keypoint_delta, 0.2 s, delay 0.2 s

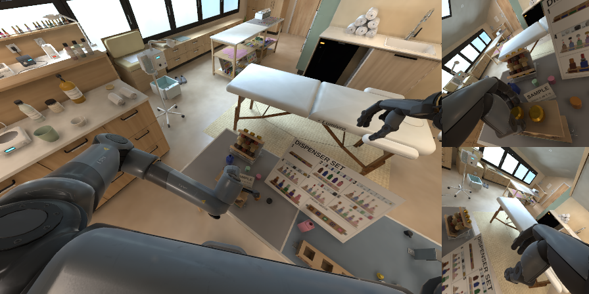R 463 333 323, -1 100 0, 8 0 100, 40, tips 16 19 124, 26 75 124, 6 75 125, -13 40 67. L 56 622 276, 1 100 0, -12 0 -99, 33, tips 17 -22 124, 26 -72 125, 6 -72 125, -13 -40 67. Base. Camera 1649, 0 79 61, 100 0 0

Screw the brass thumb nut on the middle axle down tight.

R498499500501500495501500504t500500500i500501500m500499499r500500500 L500500500499500500497500501t500500500i500500500m500500500r500500499 B500500500
